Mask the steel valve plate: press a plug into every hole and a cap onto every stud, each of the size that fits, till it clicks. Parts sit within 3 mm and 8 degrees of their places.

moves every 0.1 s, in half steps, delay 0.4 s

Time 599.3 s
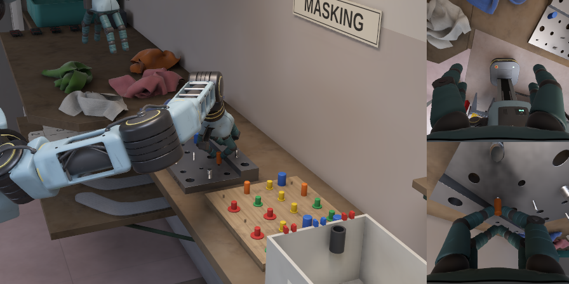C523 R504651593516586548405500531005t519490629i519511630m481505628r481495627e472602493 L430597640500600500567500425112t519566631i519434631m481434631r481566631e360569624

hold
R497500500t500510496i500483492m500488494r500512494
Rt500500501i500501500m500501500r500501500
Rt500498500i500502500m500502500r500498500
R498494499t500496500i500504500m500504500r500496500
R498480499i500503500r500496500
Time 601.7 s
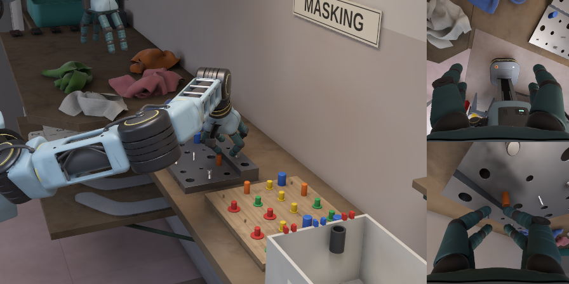C523 R507647592515586548405499531018t519482631i519516628m481518631r481482631e472603494 L429597640500600500567500425112t519566631i519434631m481434631r481566631e360569624

R519480387501526498500i500499500
R521490375500530500500i500497498
R524496372500530500500
R525500371498532499500
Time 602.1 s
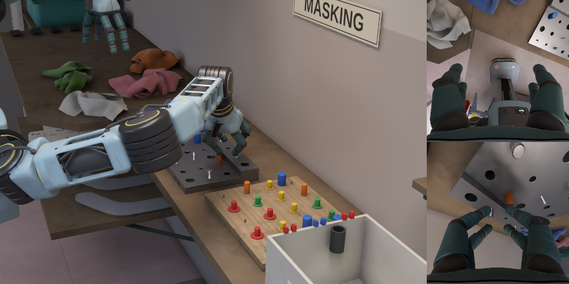C523 R510646587517587547407499536024t519482631i519522633m481518631r481482631e471602489 L430597641499600500567500425112t519566631i519434631m481434631r481566631e360569624

R525500371498532499500
R525500371497532500500
R525500371499532502500
R525498371499532502500
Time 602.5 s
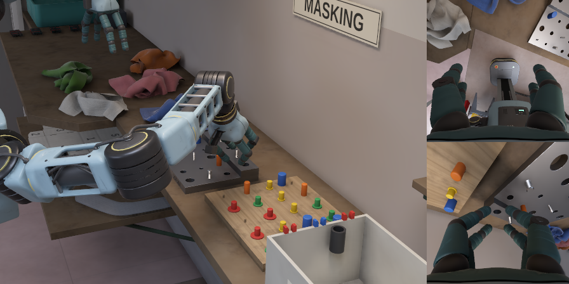C523 R514644567525586544413499550022t519482631i519519631m481518631r481482631e466610473 L430597640500600500567500425112t519566631i519434631m481434631r481566631e360569624

R525500371497532500500
R523498369497532500500
R523500369497532500500e462558467
R523500369498532499500e467558477
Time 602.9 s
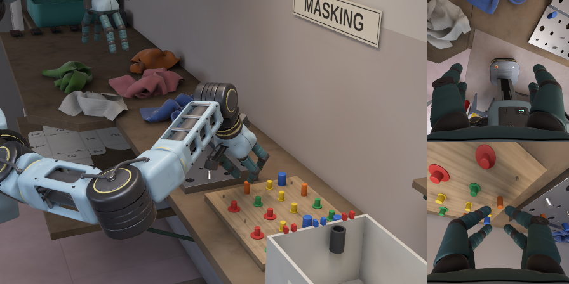C523 R518644546532586539424499565021t519482631i519519631m481518631r481482631e460620462 L429597640500600500567500425112t519566631i519434631m481434631r481566631e360569624

R523500369498532499500
R524504375497532500500
R522508384497530500500
R516516405499524502500
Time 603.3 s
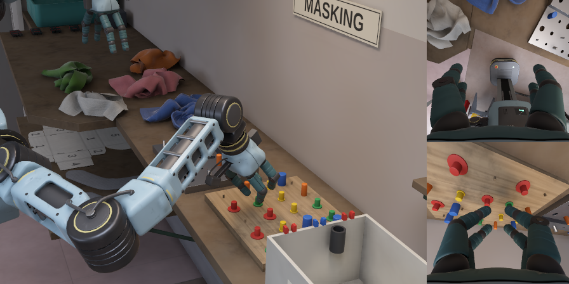C523 R523644525538586532436499577021t519482631i519519631m481518631r481482631e453630456 L430597640500600500567500425112t519566631i519434631m481434631r481566631e360569624

R510522434499516502500
R505522464498510499500
hold
R500504494
